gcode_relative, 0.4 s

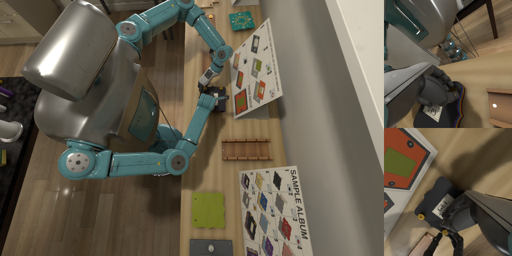R 398 239 881, -5 92 -39, 2 -39 -92, 5, tips 15 37 125, 21 57 125, 4 57 125. L 353 291 866, 0 1 -100, 61 79 1, 16, tips 22 -32 124, 23 -64 125, 5 -62 125. Base. Camera 439 -230 1718, -12 30 -95, 98 20 -6

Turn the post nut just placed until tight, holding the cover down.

T1 G91 G1 X0.0 Y0.0 Z0.0 A0.0 B0.0 C0.0 S12.3
T2 G91 G1 X-0.4 Y0.8 Z-0.5 A-0.1 B-0.2 C40.2 S19.5
T2 M100 (thumb) -5.2 1.7 -0.1
T2 M100 (index) -0.1 1.0 0.3
T2 M100 (middle) 1.0 -0.7 0.0
